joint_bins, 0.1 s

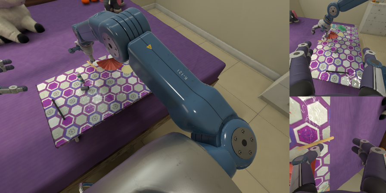R joints 117 -9 52 6 -28 -3, 815 -120 246, 56 8 -82, 81 12 57, 74, tips 0 -46 146, 12 45 146, -12 45 147. L joints 143 21 86 55 -72 -30, 608 141 417, 14 -91 -38, -99 -16 1, 126, tips 0 75 145, 12 -74 147, -12 -74 147. Torso joints 504. Camera 131 -41 733, 43 -32 -84, -58 -81 1

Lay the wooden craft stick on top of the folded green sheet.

127 128 127 128 128 128 150 128 128 128 128 128 128 128 128 128 128 128 128 128 128 128 255 128 128 128 128 128 128 128 128 128 128
